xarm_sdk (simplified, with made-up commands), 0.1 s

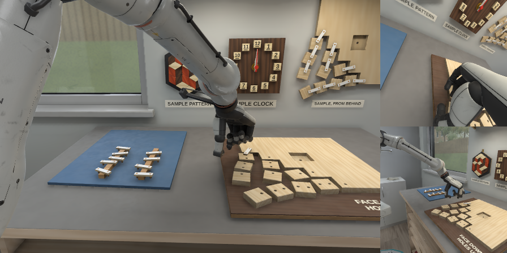R 493 -506 57, 0 4 -100, 64 -77 -3, 26, tips 24 34 154, 23 101 157, 9 61 105, -14 57 94, -30 56 85. Base. Camera -145 -185 389, 90 -28 -32, -30 -95 -1
arm.set_servo_cartesian([493.2, -506.5, 56.9, -178.1, -1.4, 40.0])
arm.set_gripper_position(160)
arm.move_thumb(23.6, 34.2, 154.3)
arm.move_index(23.2, 100.8, 156.8)
arm.move_middle(9.1, 61.4, 105.0)
arm.move_ring(-13.8, 57.2, 93.7)
arm.move_little(-30.5, 55.6, 84.5)
base.move(0.0, 0.0, 0.0)

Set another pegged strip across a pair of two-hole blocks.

arm.set_servo_cartesian([501.9, -449.8, 57.1, -178.0, -1.4, 40.9])
arm.set_gripper_position(52)
arm.move_thumb(24.6, 46.6, 154.3)
arm.move_index(24.8, 88.9, 156.4)
arm.move_middle(9.1, 61.4, 105.1)
arm.move_ring(-13.8, 57.2, 93.8)
arm.move_little(-30.0, 55.7, 84.3)
base.move(-0.1, 0.0, 0.0)
